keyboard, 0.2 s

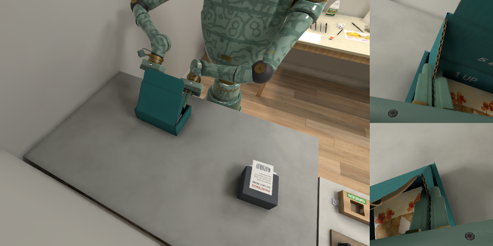R -183 566 634, -37 69 -62, -83 6 56, 2. L -9 592 545, -37 34 -87, -93 -7 36, 2. Base. Camera 707, 0 80 60, 100 0 0

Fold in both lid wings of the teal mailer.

R> d3 f8 w5 k4 j2 x2 L> d2 f7 w3 k4 e1 j2 x2
